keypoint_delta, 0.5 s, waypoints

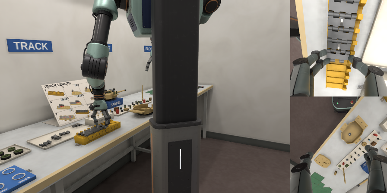R 82 103 1569, 0 100 0, -97 0 -23, 126, tips 0 -75 146, 12 74 147, -12 74 147. L -262 386 1132, 2 100 -3, -88 3 47, 47, tips 0 32 145, 12 -36 147, -12 -28 147. Base. Camera 441, 0 20 98, 100 3 0

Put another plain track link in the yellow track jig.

R500500500 L500501500483501509517499491t500510501i500493500m500488500
